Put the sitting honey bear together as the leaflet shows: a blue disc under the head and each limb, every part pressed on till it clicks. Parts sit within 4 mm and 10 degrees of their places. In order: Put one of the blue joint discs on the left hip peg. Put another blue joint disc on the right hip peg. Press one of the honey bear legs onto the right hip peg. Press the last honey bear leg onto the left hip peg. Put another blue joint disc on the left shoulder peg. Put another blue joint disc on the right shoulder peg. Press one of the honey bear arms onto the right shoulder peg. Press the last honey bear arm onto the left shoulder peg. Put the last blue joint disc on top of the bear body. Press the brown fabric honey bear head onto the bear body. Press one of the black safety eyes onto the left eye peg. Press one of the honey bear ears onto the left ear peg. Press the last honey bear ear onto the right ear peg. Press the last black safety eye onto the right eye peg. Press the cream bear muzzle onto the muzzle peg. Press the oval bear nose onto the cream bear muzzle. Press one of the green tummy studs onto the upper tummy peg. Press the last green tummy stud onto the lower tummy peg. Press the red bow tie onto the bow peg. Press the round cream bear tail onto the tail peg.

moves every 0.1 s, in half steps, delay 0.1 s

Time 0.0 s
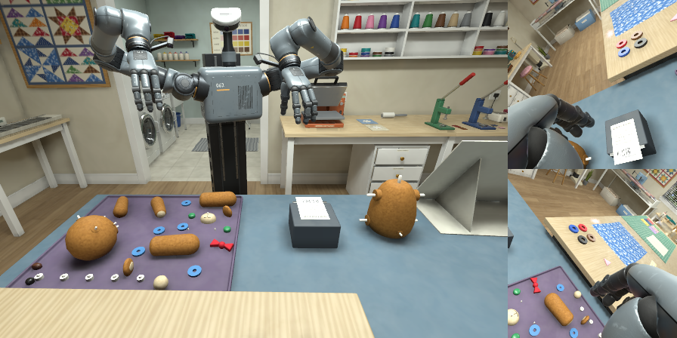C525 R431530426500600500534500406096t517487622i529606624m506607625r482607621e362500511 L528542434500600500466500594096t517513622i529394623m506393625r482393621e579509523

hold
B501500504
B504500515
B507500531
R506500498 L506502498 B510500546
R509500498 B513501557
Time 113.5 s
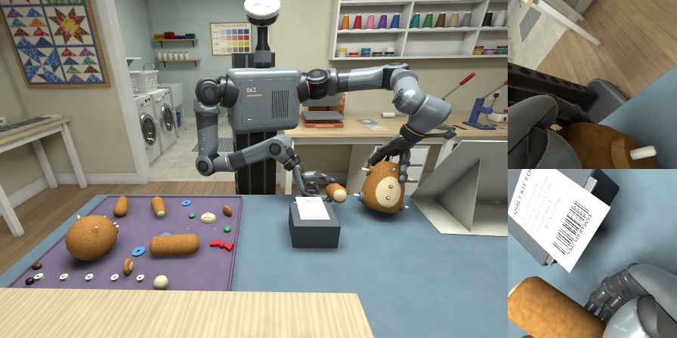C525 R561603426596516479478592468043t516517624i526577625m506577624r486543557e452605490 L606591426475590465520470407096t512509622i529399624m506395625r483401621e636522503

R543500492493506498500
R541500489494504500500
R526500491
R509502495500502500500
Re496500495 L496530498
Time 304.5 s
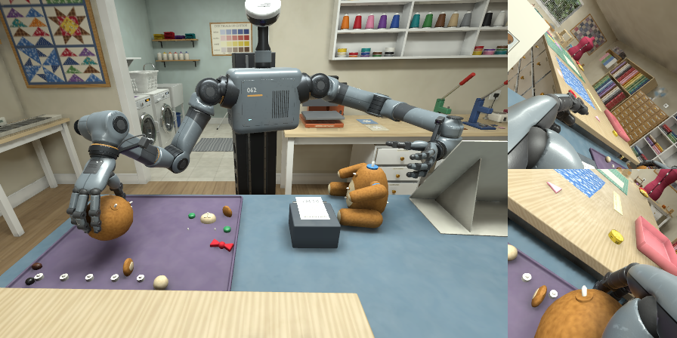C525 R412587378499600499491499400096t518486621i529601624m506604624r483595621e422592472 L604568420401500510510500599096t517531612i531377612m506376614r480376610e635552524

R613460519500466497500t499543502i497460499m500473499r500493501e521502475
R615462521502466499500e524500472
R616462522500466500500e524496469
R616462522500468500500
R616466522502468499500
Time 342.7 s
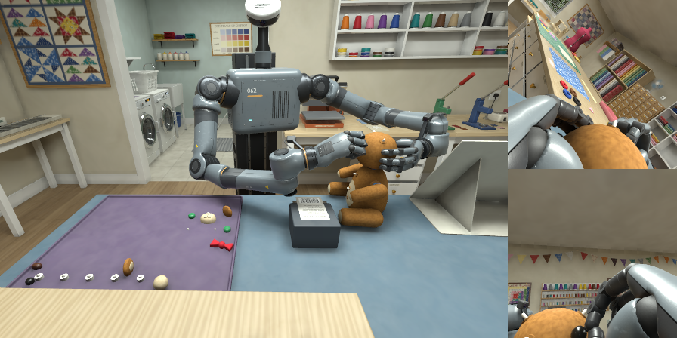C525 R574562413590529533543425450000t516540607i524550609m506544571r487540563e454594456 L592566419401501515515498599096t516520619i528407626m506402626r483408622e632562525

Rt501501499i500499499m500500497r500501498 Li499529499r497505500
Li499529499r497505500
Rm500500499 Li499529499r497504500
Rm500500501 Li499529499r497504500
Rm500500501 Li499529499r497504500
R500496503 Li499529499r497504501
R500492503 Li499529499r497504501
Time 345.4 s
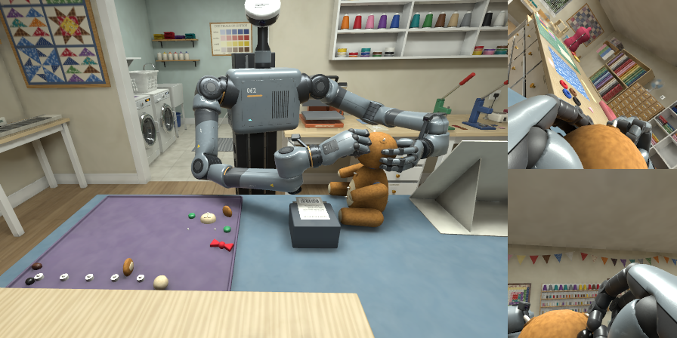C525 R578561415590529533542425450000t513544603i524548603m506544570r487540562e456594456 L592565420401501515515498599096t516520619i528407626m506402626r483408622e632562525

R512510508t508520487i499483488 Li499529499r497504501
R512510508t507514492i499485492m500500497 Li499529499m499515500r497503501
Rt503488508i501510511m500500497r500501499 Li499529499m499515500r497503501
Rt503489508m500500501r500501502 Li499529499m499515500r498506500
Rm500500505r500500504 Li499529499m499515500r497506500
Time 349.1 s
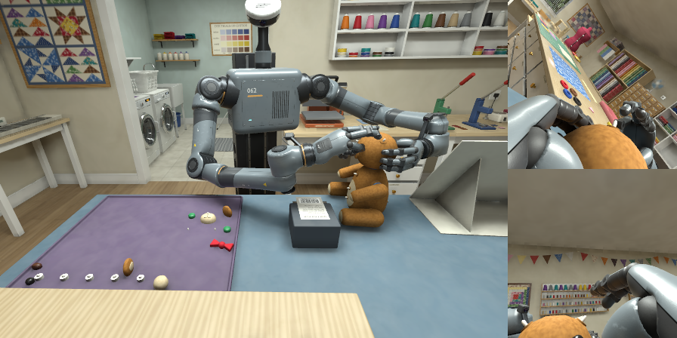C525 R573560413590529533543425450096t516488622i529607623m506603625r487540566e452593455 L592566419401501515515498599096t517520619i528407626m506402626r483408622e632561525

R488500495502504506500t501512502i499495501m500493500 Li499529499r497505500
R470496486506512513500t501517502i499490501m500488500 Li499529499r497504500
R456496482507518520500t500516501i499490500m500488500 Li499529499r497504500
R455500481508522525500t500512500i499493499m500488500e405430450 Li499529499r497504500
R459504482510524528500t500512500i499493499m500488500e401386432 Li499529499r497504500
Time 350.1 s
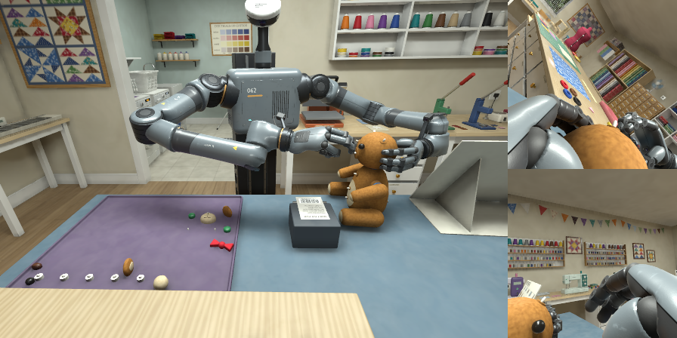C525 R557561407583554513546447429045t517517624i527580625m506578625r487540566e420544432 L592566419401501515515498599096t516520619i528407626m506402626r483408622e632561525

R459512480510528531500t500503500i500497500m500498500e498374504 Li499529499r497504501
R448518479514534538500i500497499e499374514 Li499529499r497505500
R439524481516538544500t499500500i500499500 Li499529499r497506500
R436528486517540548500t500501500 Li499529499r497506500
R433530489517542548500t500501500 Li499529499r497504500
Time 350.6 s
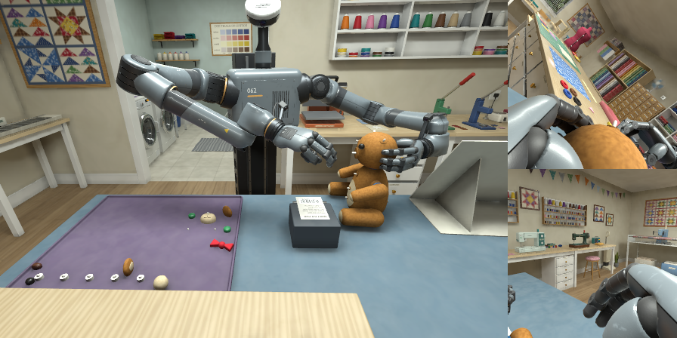C525 R544566401566575500535469412037t517520624i526573625m506573625r487540566e420509434 L592566419401501515515498599096t516520619i528407626m506402626r483408622e632561525

R431532493517542548500 Li499529499r497504500
R432534497517540548500 Li499529499r497504500
R432536503519540550500e555434509 Li499529499r497504500
R430536507519540550500e562444505 Li499529499m499515500r497504500
R428538511517540548500e562458499 Li499529499m499515500r497504500
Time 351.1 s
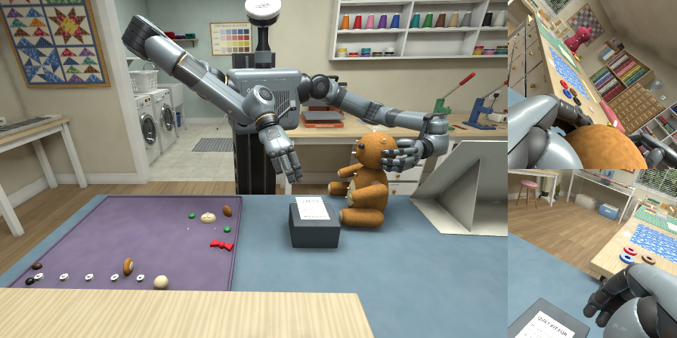C525 R523575399527596497504496400037t517520624i526573625m506573625r487540566e429488439 L592566419401501515515498599096t516520619i528407626m506402626r483408622e632561525

R428542514517540548500 Li499529499m499515500r497504500
R426544515517540548500 Li499529499m499515500r497504500
R429548518519540547500 Li499529499m499515500r497503501
R430552520519540547500 Li499529499m499515500r497503501
R433556520519540547500e579524470 Li499529499m499515500r497505500
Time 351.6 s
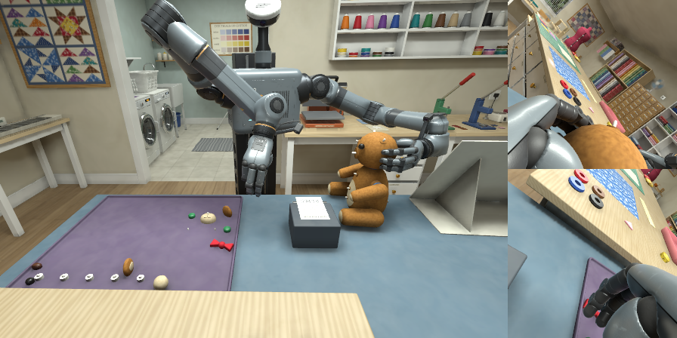C525 R500586404485598512465506407037t517520624i526573625m506573625r487540566e444482436 L592566419401501515515498599096t516520619i528407626m506402626r483408622e632561525

R440560519518538545500 Li499529499m499515500r497506500
R458558515515532537500 Li499529499m499515499r497506500
R477552509511522525500 Li499529499m499515499r497505500
R490536506504510515500 Li499529499m499515500r497505500
Li499529499m499515500r497504500
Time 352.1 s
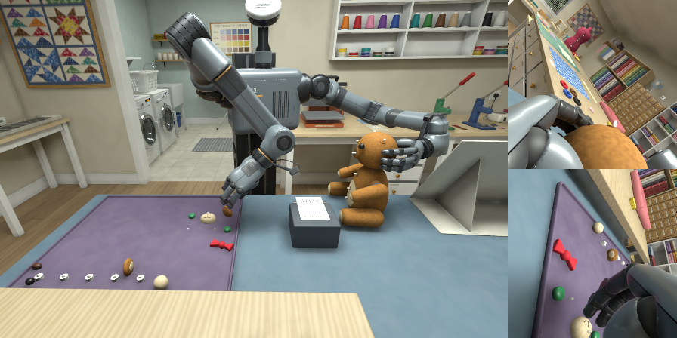C525 R484600409459584536435501424037t517520624i526573625m506573625r487540566e460492428 L592566419401501515515498599096t516520619i528407626m506402626r483408622e632561525

R501504502500500500500 Li500529499m499515500r497503500
Li500529499m499515500r497504500
Li500529499m499515500r497504500
Li500529499m499515500r497504500
R497504503 Li500529499m499515500r497503500
R483518511 Li500529499m499515500r497503501
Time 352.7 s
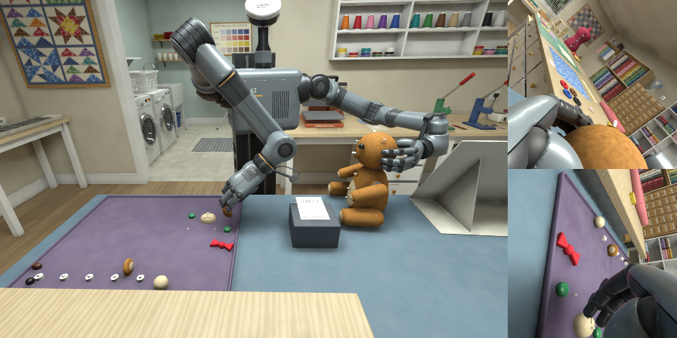C525 R484602409458583537434500425037t517520624i526573625m506573625r487540566e462494427 L592566419401501515515498599096t516520619i528407626m506402626r483408622e632561525

R471534519 Li500529499m499515500r497503501
R468542522502500499500 Li500529499m499515500r497505500
R473542520 Li500529499m499515500r497506500
R483530514 Li500529499m499515500r497506500
R491520511e495516494 Li500529499m499515500r497504500
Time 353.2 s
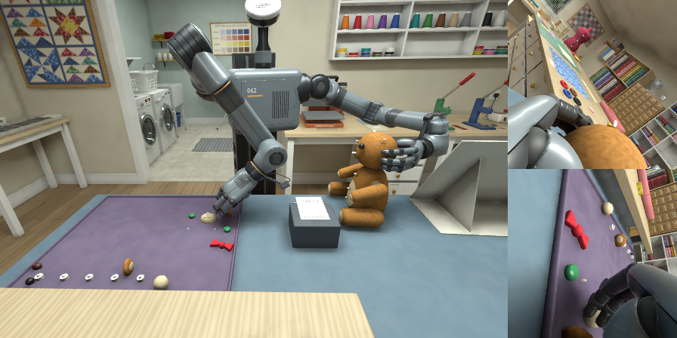C525 R478611414458583537434501425037t517520624i526573625m506573625r487540566e460497426 L592566419401501515515498599096t516520619i528407626m506402626r483408622e632561525

Re493512495 Li500529499m499515500r497504500
Li500529499m499515500r497504500
Li500529499m499515500r497504500
Li500529499m499515500r497504500
Rt500504500i500495500m500496500 Li500529499m499515500r497504500
Rt500505500i499494500m500495500 Li500529499m499515500r497504500
Rt500505500i499494500m500495500 Li500529499m499515500r497503500
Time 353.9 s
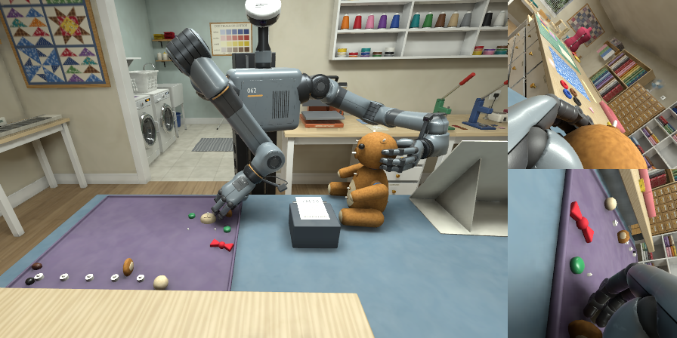C525 R477613415458583537434500425035t517521624i526573625m506573625r487540566e459499425 L592566419401501515515498599096t516520619i528407626m506402626r483408622e632561525

Rt500505500i499493500m500495500 Li500529499m499515500r497503501
Rt500504500i499493499m500495500 Li500529499m499515500r497503501
Rt500504500i499492499m500495500 Li500529499m499515500r497505500
Rt500504500i499493499m500495500 Li500529499m499515500r497506500
Rt500505500i500495500m500495500 Li500529499m499515500r497506500
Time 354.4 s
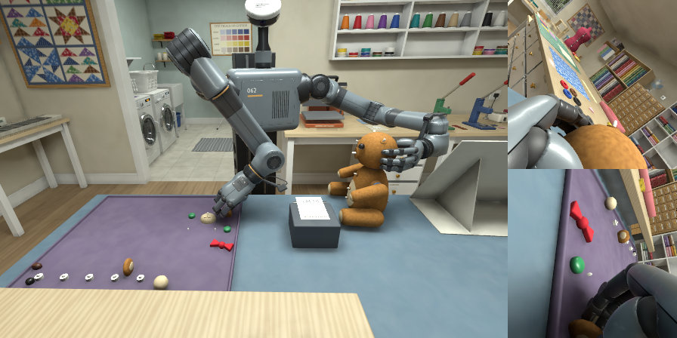C525 R477613415458583537434500425019t517528624i525564625m506564625r487540566e459499425 L592566419401501515515498599096t516520619i528407626m506402626r483408622e632561525

Rt500505500i500497500m500495500 Li500529499m499515499r497504500
Rt500499500i500500499m500495500 Li500529499m499515499r497504500
Rt500505499i500496499m500498499 Li500529499m499515500r497504500
Rt502524491i499487496m500491495r500500498 Li500529499m499515500r497504500
Rt505541480i498479492m500484490r500500497 Li500529499m499515500r497504500
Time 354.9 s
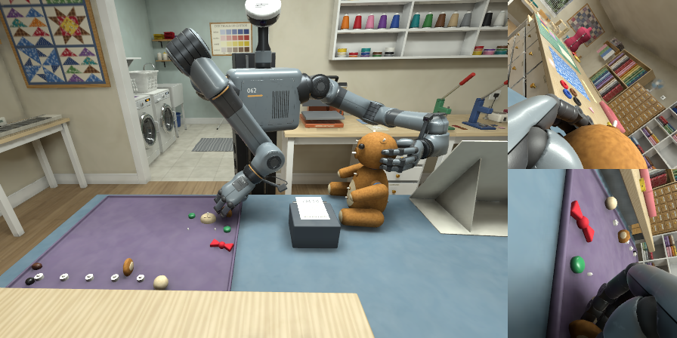C525 R477613415458583537434500425014t517529624i525561624m506559625r487540566e459499425 L592566419401501515515498599096t516520619i528407626m506402626r483408622e632561525

Rt507546473i498475488m500479487 Li500529499m499515500r497504500
Rt508544474i498474488r500500497 Li500529499m499515500r497503500
Rm500478488r500500497 Li500529499m499515500r497503501
Li500529499m499515500r497503501
Rm500478487r500500497 Li500529499m499515500r497505500
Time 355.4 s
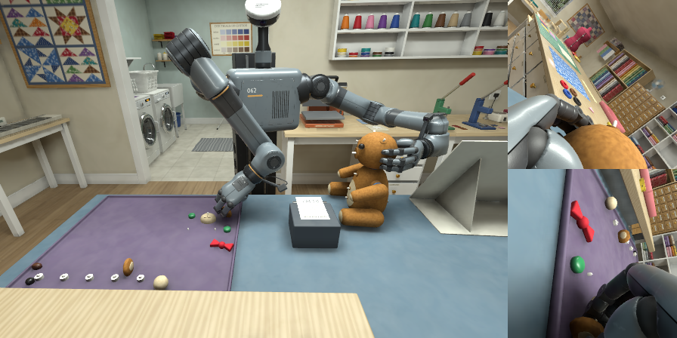C525 R477613415458583537434500425009t516534623i525561625m506559624r487540562e459499425 L592566419401501515515498599096t516520619i528407626m506402626r483408622e632561525

Li500529499m499515500r497506500
Li500529499m499515500r497506500
Ri498473487r500501498 Li500529499m499515500r497504500
Li500529499m499515500r497504500
Li500529499m499515500r497504500
Rr500501499 Li500529499m499515500r497504500
Li500529499m499515500r497504500
Li500529499m499515500r497504500
Li500529499m499515500r497503500
R500494500 Li500529499m499515500r497503501
R502472499500498500500 Li500529499m499515500r497503501
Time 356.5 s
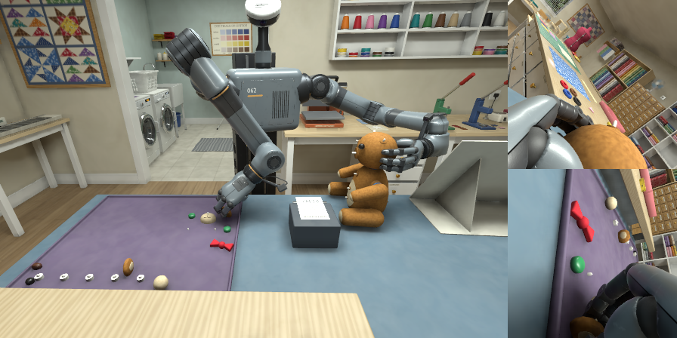C525 R477613415458583537434500425009t516535623i525561625m506559624r487542557e459499425 L592566419401501515515498599096t516520619i528407626m506402626r483408621e632561525

R512444498502490496500 Li500529499m499515500r497505500
R539424493504472489500 Li500529499m499515500r497506500
R565418490504458480500t510543475r500501499 L498500501i500529499m499515500r497506500
R580420490506452479500 Li500529499m499515500r497504500
R587426489506452479500e488458529 Li500529499m499515500r497504500
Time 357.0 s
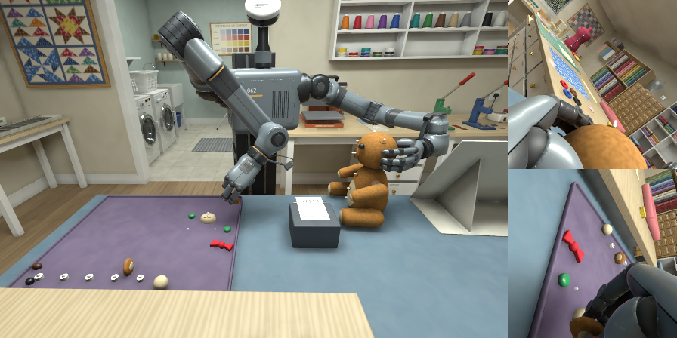C525 R485598414459586531450507413009t516535623i525561625m506559624r486542557e453489430 L592566419401501515515498599096t516520619i528407626m506402626r483408622e632561525

R593430486504452480500 Li500529499m499515500r497504500
R595434488504454480500 Li500529499m499515500r497504500
R596438487505454478500 Li500529499m499515500r497504500
R598438485505452478500 Li500529499m499515500r497504500
R596440487506454479500e498492507 Li500529499m499515500r497503501
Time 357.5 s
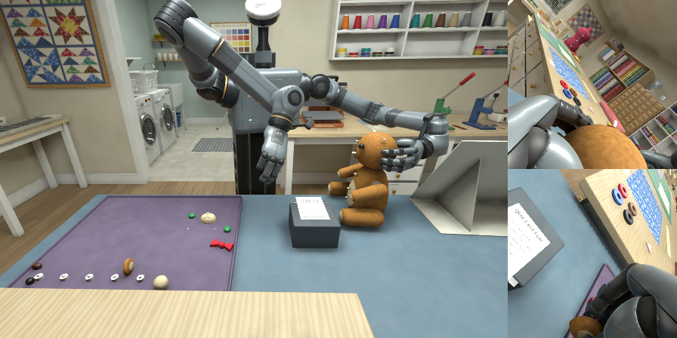C525 R508581410464592518491516402009t517534623i525561625m506558624r486543556e451481436 L592566419401501515515498599096t516520619i528407626m506402626r483408622e632561525

R599442487506454479500e505496503 Li500529499m499515500r497503501
R600444488505454478500e506502498 Li500529499m499515500r497505500
R602446487506454476500e509508492 Li500529499m499515500r497506500
R599448487506454476500e517512489 Li500529499m499515499r497506500
R600450488505452478500 Li500529499m499515499r497504500
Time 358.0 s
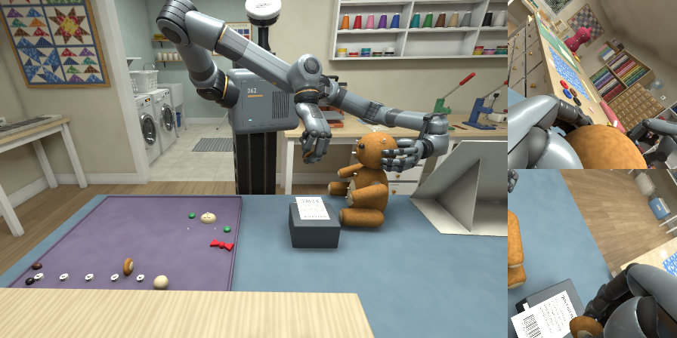C525 R539563405479597509543518411009t517534623i525561625m506558624r486543556e453481436 L592566420401501515515498599096t516520619i528407626m506402626r483408622e632561525

R604452490505450478500 Li500529499m499515500r497504500
R604456490506450476500 Li500529499m499515500r497504500
R606458492508448475500e542538475 Li500529499m499515500r497504500
R603464494506446474500e549546474 Li500529499m499515500r497504500
R598474501506446474500e552558474 Li500529499m499515500r497504500
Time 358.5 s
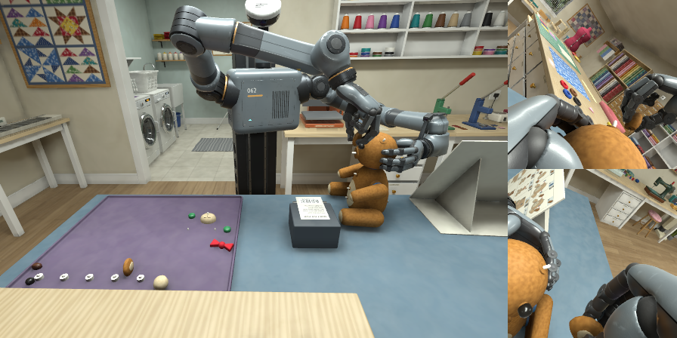C525 R568550402496600508582508443009t517534623i525561625m506558624r486543556e462488430 L592566419401501515515498599096t516520619i528407626m506402626r483408622e632561525

R585488507506452476500 Li500529499m499515500r497503501
R560504512506464482500 Li500529499m499515500r497503501
R534514516504476489500 Li500529499m499515500r497505501
R513510512502488493500t508542476i498472487m500479488 Li500529499m499515500r497506500
Rt507536482i498476489m500482490 Li500529499m499515500r497505500
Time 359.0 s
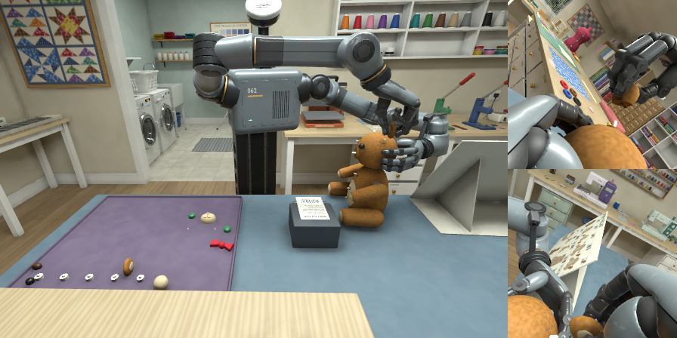C525 R589547405509599514598494479009t517534623i525561625m506558624r486543556e473502425 L592566419401501515515498599096t516520619i528407626m506402626r483408622e632561525

Rt506531486i498479491m500485492 Li500529499m499515500r497505500
R499502498 Li500529499m499515500r497506500
Li500529499m499515500r497506500
Li500529499m499515500r497506500
Li500529499m499515500r497504500
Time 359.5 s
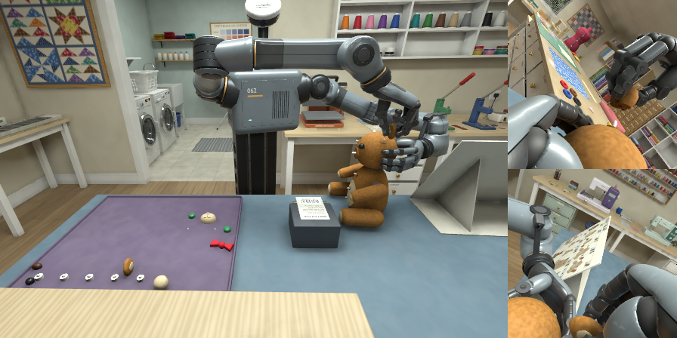C525 R589547405511598514598492480009t518534623i525561625m506558624r486543556e473503425 L592566419401501515515498599096t516520619i528407626m506402626r483408622e632561525

R499502498 Lt501464507i500529499m499515500r497504500
Li500529499m499515500r497504500
Li500529499m499515500r497505500
Li500529499m499515500r497504500
Li500529499m499515500r497504500
Li500529499m499515500r497503500
R498500501 Li500529499m499515500r497503501
R498500501500498500500 Li500529499m499515500r497504501
R498500501t504532486i498478491 Li500529499m499515500r497505500
R498500501500498500500 Li500529499m499515500r497506500
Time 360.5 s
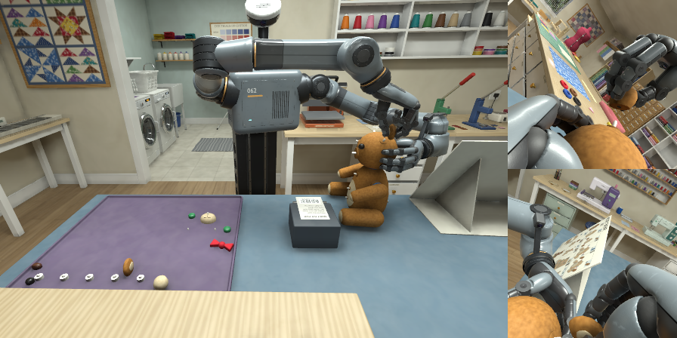C525 R589548405511598514598492481009t518534623i525561625m506558624r486543556e473503425 L592566420401501515515498599096t516520619i528407626m506402626r483408622e632561525

R497500503 Li500529499m499515500r497506500
Li500529499m499515500r497504500
R497502500500498500500 Li500529499m499515500r497504500
Li500529499m499515500r497504500
R498500501 Li500529499m499515500r497504500
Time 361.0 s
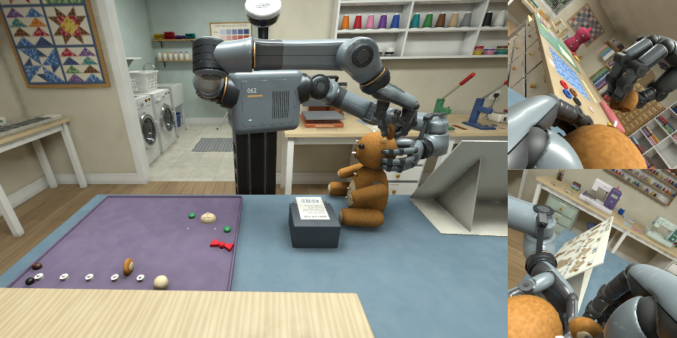C525 R588548405510598514598492482010t517533623i525561625m506558624r486543556e473503425 L592566420401501515515498599096t516520619i528407626m506402626r483408622e632561525

R500500503500498500500 Li500529499m499515500r497504500
R498500501 Li500529499m499515500r497504500
R498500501 Li500529499m499515500r497504501
R497500503500498500500 Li500529499m499515500r497503501
Li500529499m499515500r497504500
